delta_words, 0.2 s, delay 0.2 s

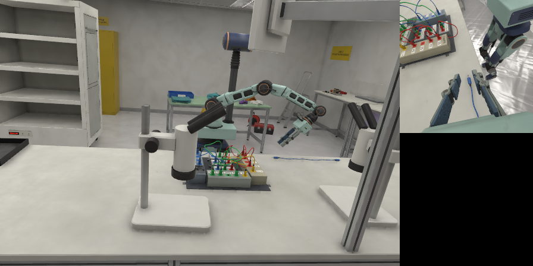R 550 495 1474, -68 73 -5, -8 0 100, 36. Base. Camera 606, 2 31 95, 100 -8 0

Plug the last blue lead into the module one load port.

R down 6 away 3 tipaway 0 B500500500
